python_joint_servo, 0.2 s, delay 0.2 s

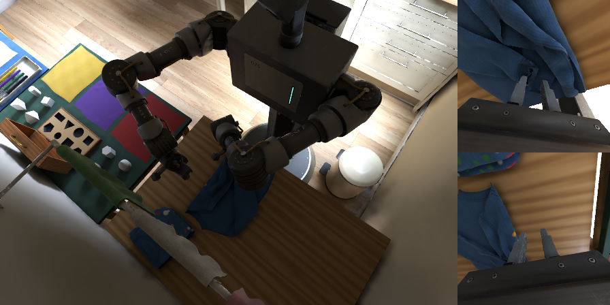R joints 99 21 -117 102 -62 5 -10, 511 -152 882, 0 5 -100, -1 -100 -5, 28. L joints 93 -18 -119 108 -67 2 -10, 309 -8 821, -6 18 -98, -70 -71 -9, 28. Torso joints 733. Base. Camera 618 267 1949, -25 -28 -93, -60 79 -8
right.servo_j([1.733, 0.359, -2.041, 1.773, -1.085, 0.082, -0.167])
right.gripper.move(0.028)
left.servo_j([1.616, -0.314, -2.083, 1.893, -1.174, 0.037, -0.169])
left.gripper.move(0.028)
torso.move(0.733)
base.move(0.000, 0.000, 0.000)

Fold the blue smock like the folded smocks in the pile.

right.servo_j([1.733, 0.359, -2.042, 1.772, -1.085, 0.082, -0.168])
left.servo_j([1.658, -0.205, -1.999, 2.088, -1.139, -0.129, 0.058])
